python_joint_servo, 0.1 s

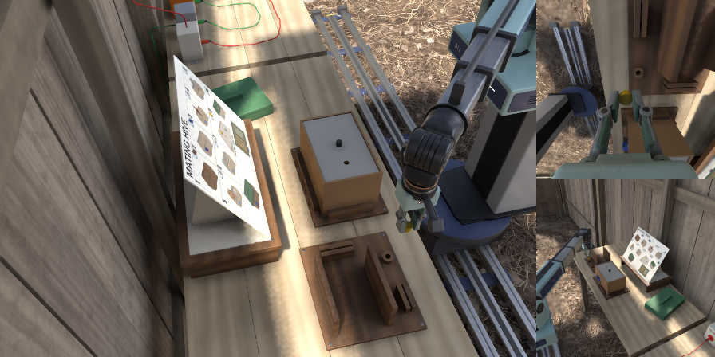R joints -47 95 142 142 0 -94 -44, 560 539 139, 0 0 -100, 100 1 0, 21. Torso joints 638. Camera 919 1073 987, -7 -66 -75, -98 18 -7
arm.servo_j([-0.812, 1.651, 0.142, 0.142, 0.000, -1.648, -0.765])
arm.gripper.move(0.021)
torso.move(0.638)

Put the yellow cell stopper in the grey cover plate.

arm.servo_j([-0.723, 1.691, 0.130, 0.129, -0.005, -1.690, -0.855])
arm.gripper.move(0.013)
